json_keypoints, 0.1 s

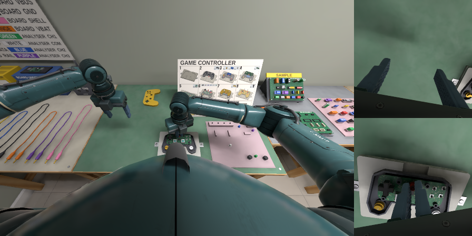R 396 -12 41, 0 0 -100, 37 -93 0, 8. L 447 256 129, 0 0 -100, -1 -100 0, 75. Base. Head 0 52. Camera 105 0 535, 62 0 -78, -1 -100 0
{"right": {"points": [396.2, -12.0, 161.2, 390.9, 1.0, 41.2, 401.4, -25.2, 41.2]}, "left": {"points": [446.8, 256.6, 248.8, 446.4, 208.8, 128.9, 447.5, 304.0, 128.8]}, "base": [0.0, 0.0, 0.000], "head": [-0.006, 0.900]}

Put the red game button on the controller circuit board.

{"right": {"points": [396.1, -11.9, 161.4, 389.5, 4.5, 41.4, 402.6, -28.2, 41.4]}}
